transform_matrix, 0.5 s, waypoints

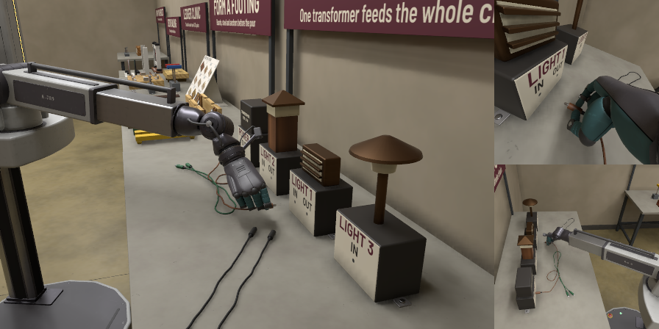R 824 -282 880, 33 13 -94, 37 -93 0, 0, tips 19 37 103, 19 58 104, 7 32 70, -8 29 64, -17 31 56. Base. Camera 876 -1189 1309, -10 94 -33, 100 10 -2
matrix: 0.870 0.368 0.328 0.824 0.346 -0.930 0.126 -0.282 0.351 0.004 -0.936 0.880; gripper: 0.000; thumb: 0.019 0.037 0.103; index: 0.019 0.058 0.104; middle: 0.007 0.032 0.070; ring: -0.008 0.029 0.064; little: -0.017 0.031 0.056
base: 0.000 0.000 0.000

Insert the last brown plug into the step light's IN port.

matrix: 0.857 0.400 0.324 0.837 0.376 -0.916 0.137 -0.274 0.352 0.004 -0.936 0.881; gripper: 0.001; thumb: 0.019 0.042 0.100; index: 0.020 0.051 0.100; middle: 0.007 0.033 0.069; ring: -0.009 0.029 0.063; little: -0.017 0.031 0.057
